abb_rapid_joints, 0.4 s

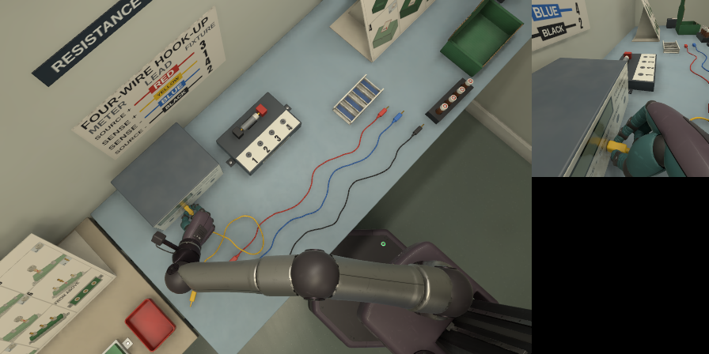R joints -36 67 11 54 116 -78 -7, 668 292 48, 64 -3 -77, -4 -100 1, 0, tips 12 36 123, 16 58 126, 7 45 63, -10 43 56, -22 42 51. Torso joints 677. Base. Camera 406 242 1160, 15 -16 -98, -72 -69 0
MoveAbsJ [-36.5,66.9,10.5,53.6,115.6,-78.3,-7.5], vmax, fine, tool0;
g_MoveTo 0.4;
Set_thumb [12.2,36.1,122.9];
Set_index [15.7,58.2,126.2];
Set_middle [6.6,44.8,62.6];
Set_ring [-10.3,42.8,55.9];
Set_little [-21.6,42.1,50.7];
Set_torso [677.2];
Set_base [0.0,0.0,0.0];

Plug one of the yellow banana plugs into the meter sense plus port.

MoveAbsJ [-36.6,65.7,10.6,56.0,115.2,-77.5,-6.2], vmax, fine, tool0;
g_MoveTo 0.6;
Set_thumb [18.6,63.8,110.1];
Set_index [22.7,24.0,108.1];
Set_middle [6.6,44.8,62.5];
Set_ring [-10.7,43.1,56.4];
Set_little [-21.1,42.2,50.7];
Set_base [0.1,0.1,0.0];
